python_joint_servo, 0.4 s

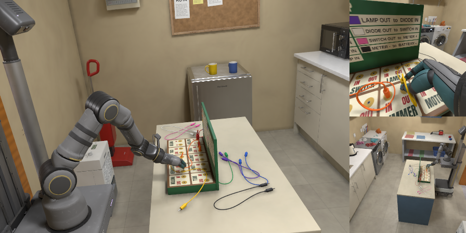R joints -28 38 25 115 67 -49 18, 456 322 74, 42 55 -72, 77 -64 -4, 2, tips 10 29 105, 14 48 107, 6 38 53. Torso joints 543. Base. Camera 461 -809 756, -2 93 -37, 100 -2 -9
arm.servo_j([-0.482, 0.668, 0.441, 2.011, 1.174, -0.851, 0.311])
arm.gripper.move(0.002)
arm.move_thumb(0.010, 0.029, 0.105)
arm.move_index(0.014, 0.048, 0.107)
arm.move_middle(0.006, 0.038, 0.053)
torso.move(0.543)
base.move(0.000, 0.000, 0.000)

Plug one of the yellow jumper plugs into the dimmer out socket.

arm.servo_j([-0.486, 0.685, 0.436, 2.007, 1.159, -0.857, 0.325])
arm.gripper.move(0.000)
arm.move_thumb(0.013, 0.041, 0.102)
arm.move_index(0.016, 0.035, 0.103)
